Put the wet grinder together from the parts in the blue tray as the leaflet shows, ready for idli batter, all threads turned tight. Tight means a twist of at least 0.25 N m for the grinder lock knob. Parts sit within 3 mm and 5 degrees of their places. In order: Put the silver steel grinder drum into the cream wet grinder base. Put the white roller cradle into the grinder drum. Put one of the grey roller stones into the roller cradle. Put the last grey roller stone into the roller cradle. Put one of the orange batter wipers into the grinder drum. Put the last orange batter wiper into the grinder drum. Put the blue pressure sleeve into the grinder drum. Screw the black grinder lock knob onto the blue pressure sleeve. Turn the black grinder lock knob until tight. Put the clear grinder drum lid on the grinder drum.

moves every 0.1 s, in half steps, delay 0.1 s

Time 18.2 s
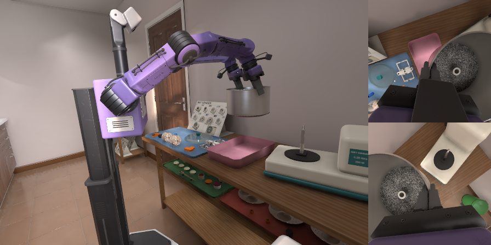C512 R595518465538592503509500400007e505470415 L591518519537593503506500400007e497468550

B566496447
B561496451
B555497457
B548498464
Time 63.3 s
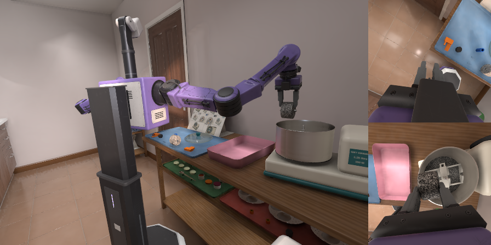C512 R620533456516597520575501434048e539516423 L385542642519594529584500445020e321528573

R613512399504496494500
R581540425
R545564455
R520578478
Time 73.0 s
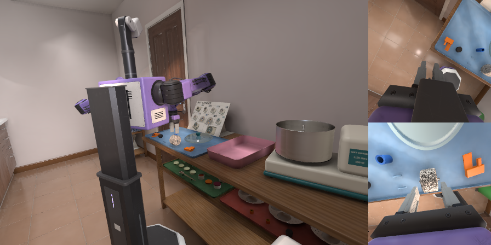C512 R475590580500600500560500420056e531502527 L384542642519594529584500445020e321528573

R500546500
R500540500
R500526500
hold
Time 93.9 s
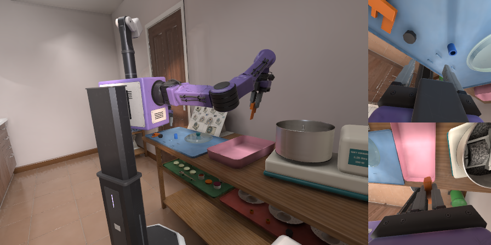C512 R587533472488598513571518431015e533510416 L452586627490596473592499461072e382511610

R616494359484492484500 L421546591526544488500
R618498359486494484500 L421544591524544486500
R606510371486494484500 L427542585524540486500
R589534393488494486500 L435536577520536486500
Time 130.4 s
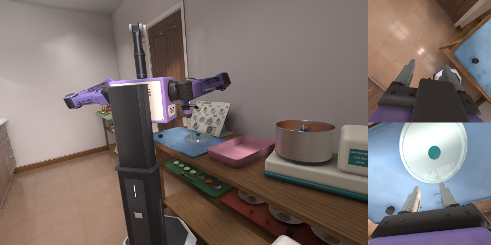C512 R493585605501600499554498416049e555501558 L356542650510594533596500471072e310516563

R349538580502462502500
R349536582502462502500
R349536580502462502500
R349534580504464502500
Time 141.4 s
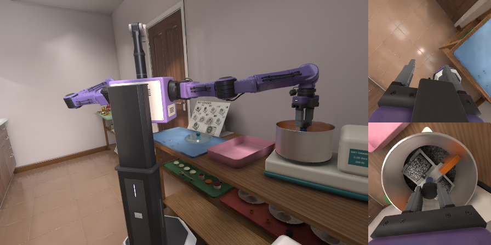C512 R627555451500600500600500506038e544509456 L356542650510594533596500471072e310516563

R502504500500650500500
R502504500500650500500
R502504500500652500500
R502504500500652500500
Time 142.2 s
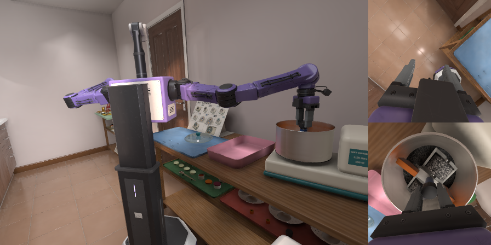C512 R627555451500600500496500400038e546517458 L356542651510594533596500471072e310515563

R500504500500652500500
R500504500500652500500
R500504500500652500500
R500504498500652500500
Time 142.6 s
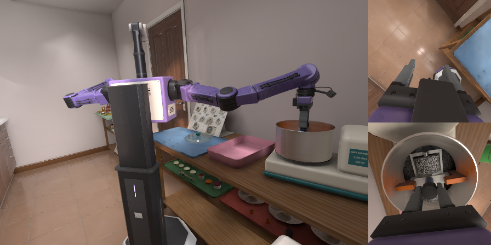C512 R627555451500600500422500437038e547521460 L356542650510594533596500471072e310515563

R500504498500652500500
R500504500500652500500
R500504500500650500500
R500504500500650500500
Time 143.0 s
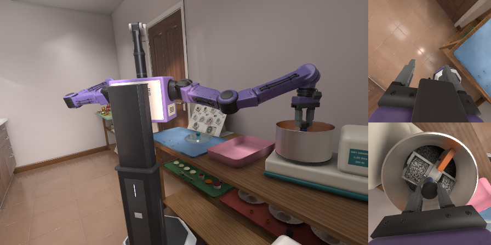C512 R627555451500600500401500517038e548525462 L356542651510594533596500471072e310515563

R500504500500650500500
R500504500500652500500
R500504500500652500500
R500504500500652500500
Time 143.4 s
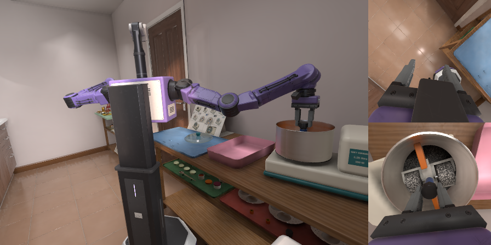C512 R627555451500600500438500578038e549528464 L356542650510594533596500471072e310515563

R500504500500652500500
R500504500500652500500e506518516
R500504500500652500500
R500504500500650500500
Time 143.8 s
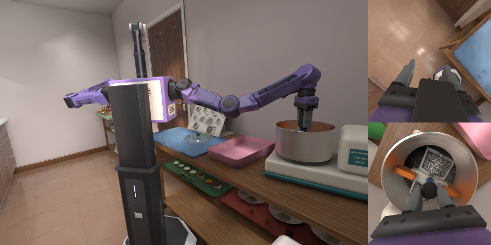C512 R627555451500600500528500596038e551531468 L356542650510594533596500471072e310515563

R500504500500650500500
R500504500500644500500
R500504500500604500500
R500504500500560500500
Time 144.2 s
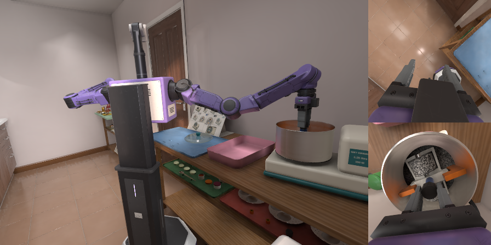C512 R627555451500600500585500553038e553533470 L356542650510594533596500471072e310516563

hold
hold
hold
hold
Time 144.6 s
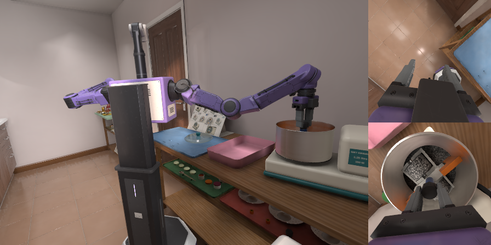C512 R627555451500600500596500529038e553534472 L356542650510594533596500471072e310516563

R500504500500500500513
hold
hold
hold
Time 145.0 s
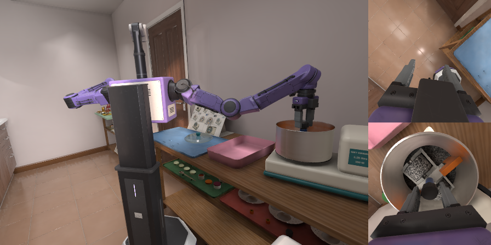C512 R627556451500600500596500529051e553534472 L356542650510594533596500471072e310516563

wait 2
R500500500500476500500
R500500500500430500500
R500500500500388500500
R500500500500362500500
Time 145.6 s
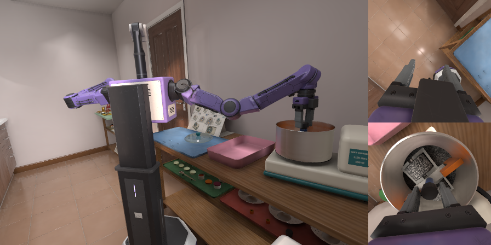C512 R627556451500600500588500548051e553533471 L356542651510594533596500471072e310516563

R498498500500354500500
R498500500500354500500
R500500498500354500500
R500500498500354500500
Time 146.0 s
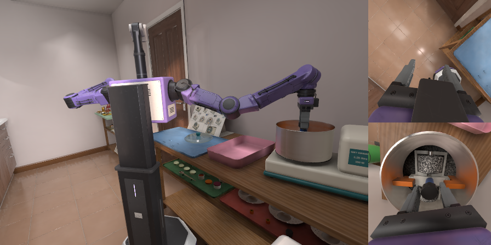C512 R627556451500600500535500594051e551531468 L356542650510594533596500471072e310516563

R500498498500352500500
R500498500500352500500
R500498500502352500500
R500500500502352500500
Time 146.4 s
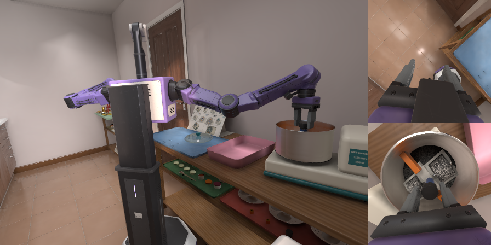C512 R627555451500600500445500584051e549527463 L356542650510594533596500471072e310516563

R500500498502352500500
R500500498500354498500
R500500500500354498500
R500498500500354498500
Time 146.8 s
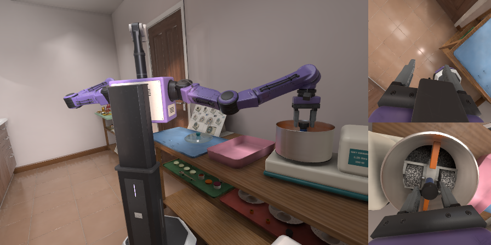C512 R627556450500600500401500515051e547523460 L356542650510594533596500471072e310516563

R500498500500352500500
R500500500500352500500
R500500500500352500500
R502500500500352500500
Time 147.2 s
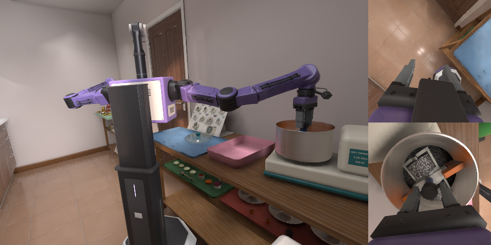C512 R627555451500600500423500437051e546518458 L356542651510594533596500471072e310516563

R502498500500352500500
R500498500500354500500
R500498500502354500500
R500500500502354500500
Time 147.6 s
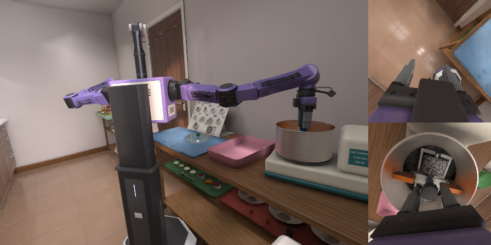C512 R627555451499600500495500400051e545514457 L356542651510594533596500471072e310516563

R500500500502352500500e494484496
R500500500500352498500
R500498502500352498500
R498498502500352500500
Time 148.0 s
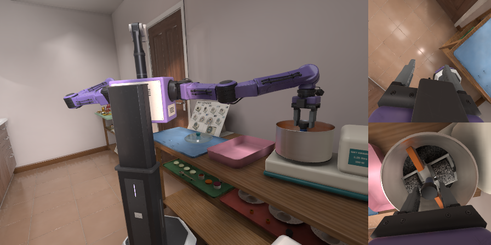C512 R627555451500600500571500430051e544511456 L356542650510594533596500471072e310516563

R498498500500352500500
R498500500500352500500
R500500500500378500500
R500500500500422500500
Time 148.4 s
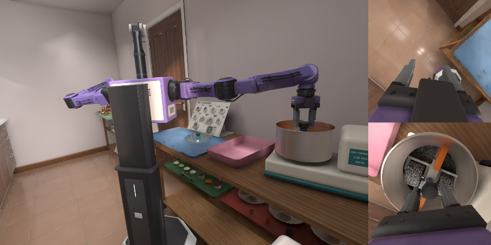C512 R627555451500600500600500506051e543507456 L356542651510594533596500471072e310516563

hold
hold
hold
hold
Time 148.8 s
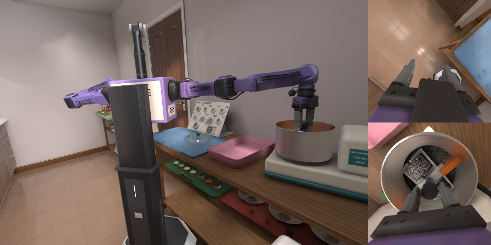C512 R627555451500600500596500529051e543506456 L356542651510594533596500471072e310516563

R500500500500500500460
R500500500500500500460
R500500500500500500460
R500500500500500500490
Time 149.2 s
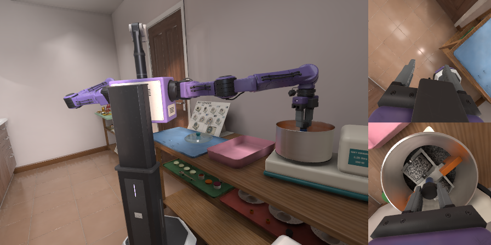C512 R627555451500600500596500529038e543506456 L356542651510594533596500471072e310516563

R500500500500500500490
R500500500500500500490
R500500500500508500500
R500500500500546500500
R500500500500592500500
R500500500500630500500
R500500500500644500500
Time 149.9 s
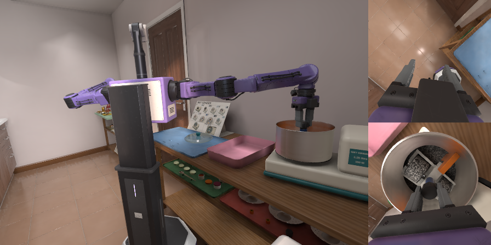C512 R627555451500600500600500500038e544508456 L356542650510594533596500471072e310516563

R500500500500648500500
R500500500500648500500
R500500500500650500500
R500500500500650500500
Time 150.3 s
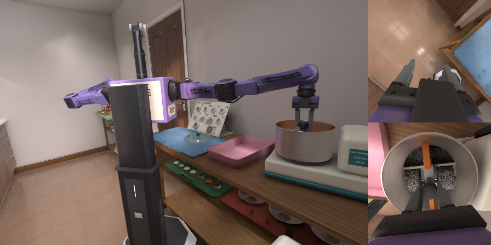C512 R627555451500600500567500426038e544511456 L356542650510594533596500471072e310516563

R500500500500650500500
R500500500500650500500e508534510
R500500500500650500500
R500500500500650500500
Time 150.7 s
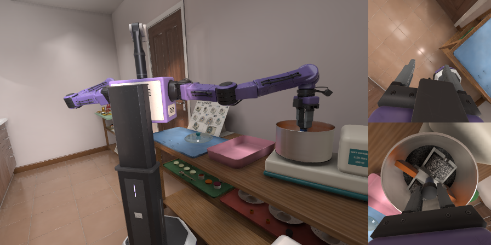C512 R627555451500600500489500401038e545516457 L356542650510594533596500471072e310516563

R500500500500648500500
R500500500500648500500
R500500500500648500500
R500500500500650500500
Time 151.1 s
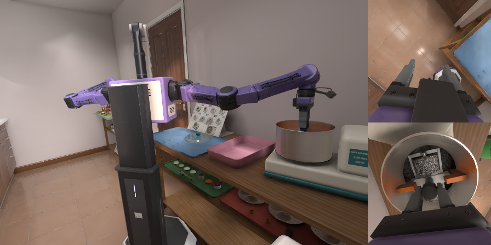C512 R627555451500600500419500442038e546520459 L356542650510594533596500471072e310516563

R500500500500650500500
R500500500500650500500
R500500500500650500500
R500500500500650500500
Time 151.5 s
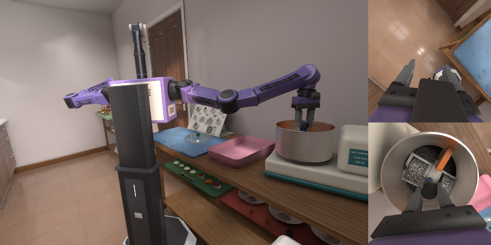C512 R627555451500600500403500523038e548524461 L356542651510594533596500471072e310516563

R500500500500648500500
R500500500500648500500
R500500500500648500500
R500500500500650500500
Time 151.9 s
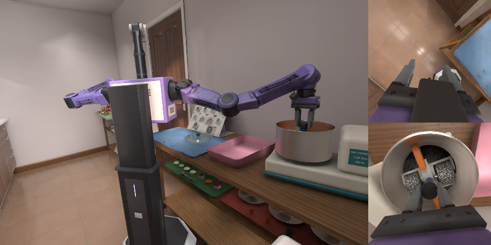C512 R627555451500600500452500588038e549528464 L356542651510594533596500471072e310516563

R500500500500650500500
R500500500500650500500
R500500500500648500500
R500500500500648500500
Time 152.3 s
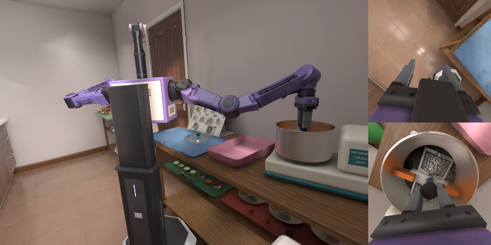C512 R627555451500600500524500597038e550531467 L356542651510594533596500471072e310516563

R500500500500648500500
R500500500500642500500
R500500500500602500500
R500500500500556500500
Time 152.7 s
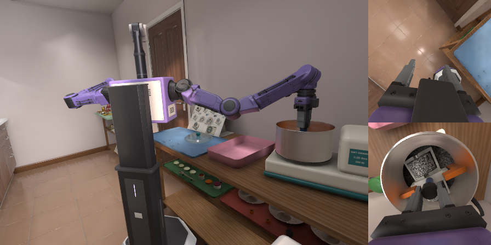C512 R627556451500600500592500538038e553534471 L356542651510594533596500471072e310516563

hold
hold
hold
R500500500500500500513
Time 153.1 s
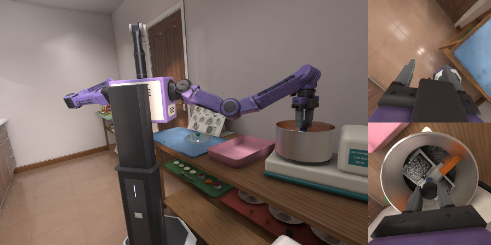C512 R627556451500600500597500524038e553534472 L356542651510594533596500471072e310516563

hold
hold
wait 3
R500500500500492500500
R500500500500452500500
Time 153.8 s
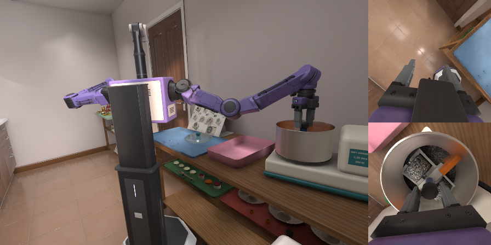C512 R627556451500600500597500524051e553534472 L356542651510594533596500471072e310516563

R500500500500406500500
R500500500500370500500
R498498500500354500500
R498498498500350500500
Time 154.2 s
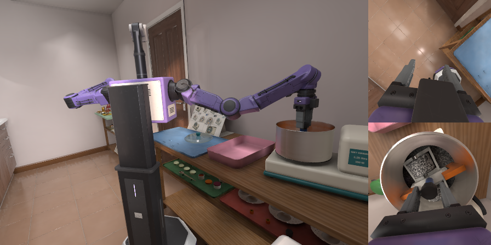C512 R627556451500600500580500560051e552533470 L356542651510594533596500471072e310516563

R498500498500350500500
R500500498500350500500
R500500500500350500500
R500500500500350500500
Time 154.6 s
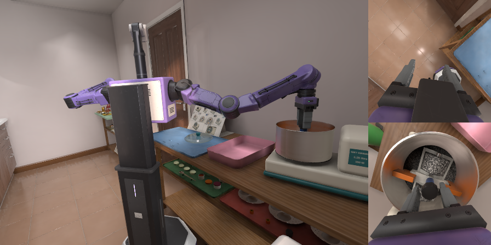C512 R627556451500600500497500600051e550529465 L356542650510594533596500471072e310516563

R500500500502350500500
R500500500502350500500
R500500500502350500500
R500500498500348498500
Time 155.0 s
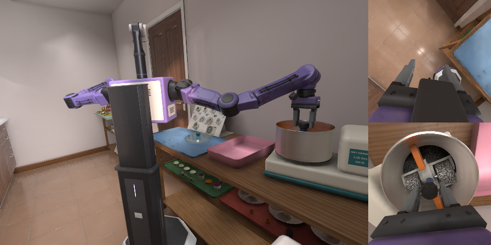C512 R627556451500600500423499563051e548525462 L356542651510594533596500471072e310516563

R500500498500348498500
R502498500500348498500
R500498500500350500500
R500500500500350500500
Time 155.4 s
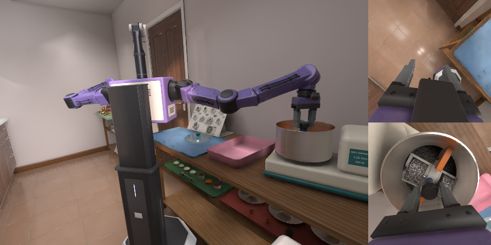C512 R627556451500600500402500482051e546521459 L356542650510594533596500471072e310516563

R500500500500350500500
R500500500500350500500
R500498500500350500500
R500500500500350500500
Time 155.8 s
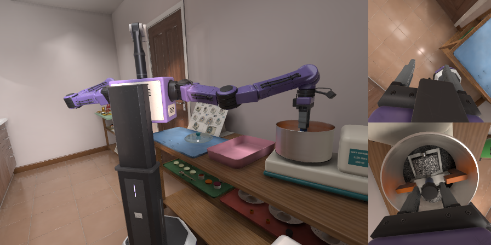C512 R627556451499600500449500414051e545516458 L356542650510594533596500471072e310516563

R502498500502356500500
R500500500502396500500
hold
R500500500500480498500
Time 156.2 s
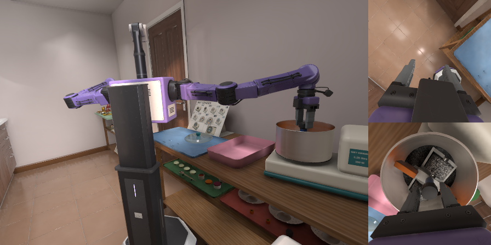C512 R627556451499600500520500402051e545513457 L356542651510594533596500471072e310516563

hold
hold
hold
R500500500500502500460
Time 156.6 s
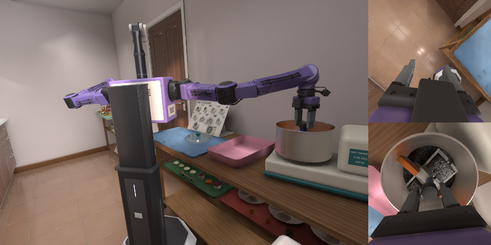C512 R627556451500600500524500403051e545513457 L356542650510594533596500471072e310516563

R500500500500500500460
R500500500500500500463
hold
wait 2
R500500500500526500500
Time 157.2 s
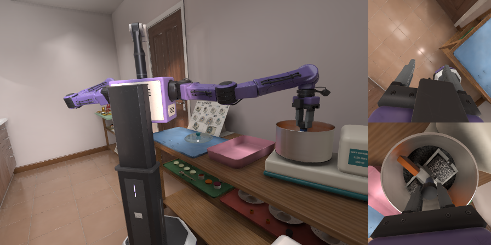C512 R627555451500600500524500403038e544513457 L356542650510594533596500471072e310516563

R500500500500570500500e504516504
R500500500500614500500
R500500500500638500500
R500500500500648500500
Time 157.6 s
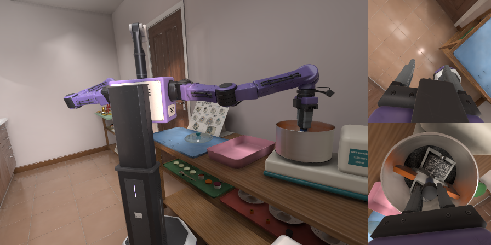C512 R627556451500600500485500401038e545515457 L356542650510594533596500471072e310516563

R500500500500648500500
R500500500500650500500
R500500500502648500500
R500500500502650500500
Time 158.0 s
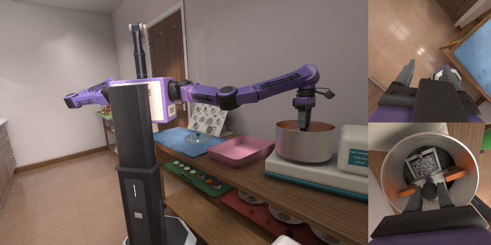C512 R627556450500600500411500455038e546520459 L356542650510594533596500471072e310516563

R500500500500648500500
R500500500500650500500e510532520
R500500500500648500500
R500500500500650500500
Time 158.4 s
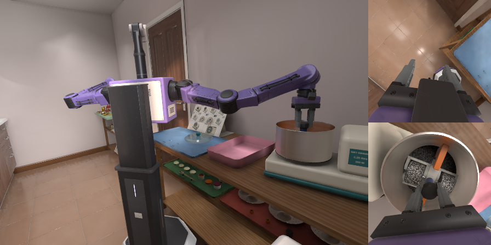C512 R627556450500600500407500537038e547524461 L356542651510594533596500471072e310516563

R500500500500650500500
R500500500500650500500
R500500500500648498500
R500500500500648498500
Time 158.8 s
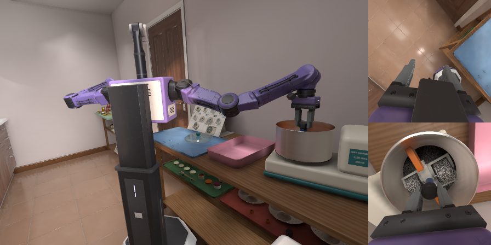C512 R627556451500600500466500594038e549528464 L356542651510594533596500471072e310516563

R500500500500648498500
R502500500500650500500
R502500500500650500500
R502500500500650500500
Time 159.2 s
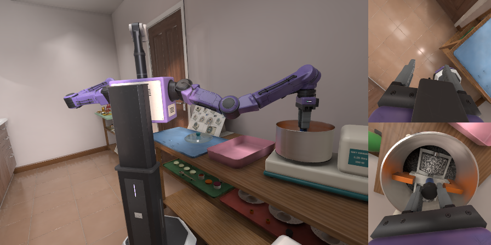C512 R627556451500600500547500588038e551531468 L356542651510594533596500471072e310516563

R502500500500648500500
R502500500498624500500
R502500500498578500500
hold
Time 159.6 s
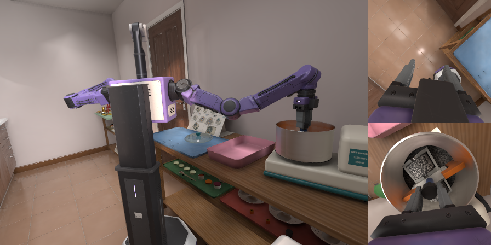C512 R627556451500600501594500534038e553534471 L356542651510594533596500471072e310516563

hold
hold
hold
R500500498498500500513
hold
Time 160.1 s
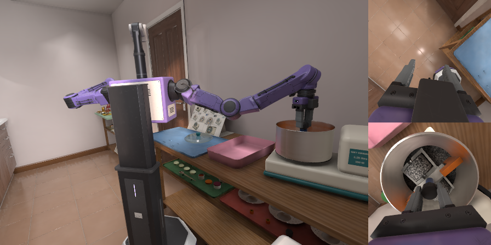C512 R627556451500600501595500531038e553534472 L356542650510594533596500471072e310516563

hold
R500500500
R500500500500500500500
hold
R500500500500476500500
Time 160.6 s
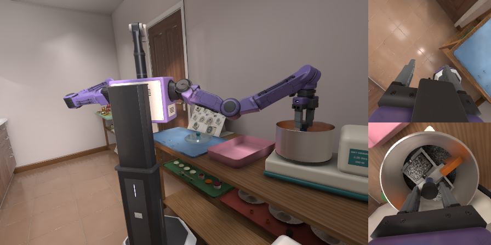C512 R627556451500600500595500531051e553534472 L356542650510594533596500471072e310516563

R500500500500430500500
R500500500500388500500
R498498500500362500500
R498498500500354500500
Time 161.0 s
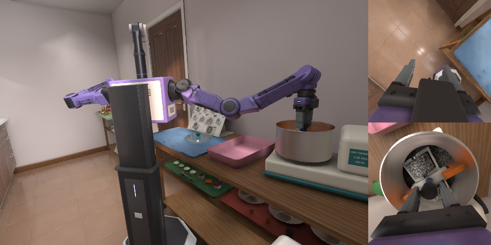C512 R627556451500600500582500557051e552533470 L356542651510594533596500471072e310516563

R498500500500352500500
R500500500502352500500
R500500500502354500500
R500500498500354500500
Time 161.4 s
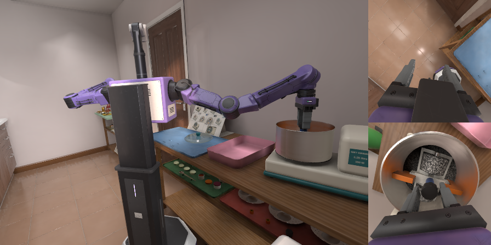C512 R627556451500600500513500599051e550531466 L356542650510594533596500471072e310516563

R500500498500354500500
R500500500500352500500
R500500500500352500500
R500500500500352500500
